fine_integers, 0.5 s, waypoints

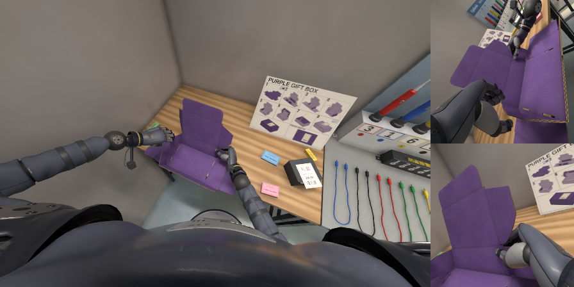R 479 28 58, 43 80 -43, 90 -39 19, 0, tips 20 45 122, 21 57 127, 5 50 125, -12 50 119, -27 47 108. L 465 279 119, 40 -6 -92, -35 91 -21, 46, tips 15 -16 124, 21 -78 125, 4 -77 125, -13 -78 122, -28 -79 110. Base. Head 5 59. Camera 117 6 722, 52 4 -86, 9 -100 0
47902,2784,5788,-18662,-13911,-13411,0,2003,4510,12245,2085,5721,12707,508,5048,12509,-1230,4972,11901,-2729,4739,10823,46546,27934,11906,-5558,26911,-1981,4623,1476,-1611,12440,2087,-7762,12535,405,-7706,12541,-1252,-7759,12153,-2801,-7946,10952,0,0,0,867,10266

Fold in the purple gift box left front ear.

47926,2797,5593,-18713,-13962,-13441,0,1139,8006,9949,1812,2541,11099,453,4475,12234,-1229,4958,11895,-2679,4745,10880,45934,27676,10760,1726,24337,-605,4631,1492,-1587,12440,2084,-7773,12534,409,-7689,12536,-1250,-7778,12156,-2797,-7964,10950,1,1,2,876,10258
